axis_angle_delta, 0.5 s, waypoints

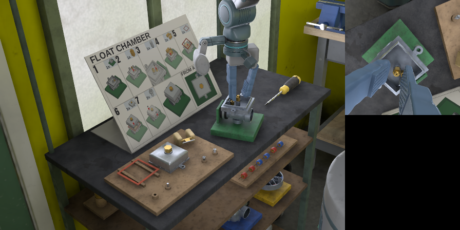R 515 -254 117, 1 1 -100, 75 66 1, 21. Base. Camera 19 759 745, 50 -69 -52, -83 -55 -7

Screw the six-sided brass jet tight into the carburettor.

position: -0.3 0.2 0.3; rotation: 0.33 -0.22 0.92 31.9
base: 0.0 0.0 0.0
